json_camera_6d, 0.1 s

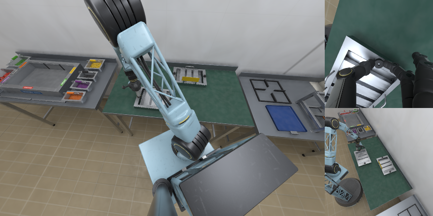R -220 -123 975, -1 51 86, -39 -79 47, 19, tips 0 -23 175, 30 98 176, 0 20 177, -30 95 176. Base. Camera 837, 0 -51 -86
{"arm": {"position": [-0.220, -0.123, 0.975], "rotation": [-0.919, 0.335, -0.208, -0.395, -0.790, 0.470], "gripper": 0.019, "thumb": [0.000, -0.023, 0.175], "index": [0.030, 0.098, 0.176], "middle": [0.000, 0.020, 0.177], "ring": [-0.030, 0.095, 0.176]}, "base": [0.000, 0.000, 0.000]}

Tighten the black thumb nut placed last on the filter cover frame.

{"arm": {"position": [-0.219, -0.122, 0.975], "rotation": [-0.920, 0.333, -0.205, -0.391, -0.789, 0.473], "gripper": 0.005, "thumb": [0.000, 0.002, 0.164], "index": [0.030, 0.098, 0.176], "middle": [0.000, -0.019, 0.157], "ring": [-0.030, 0.095, 0.177]}, "base": [0.000, 0.000, 0.000]}
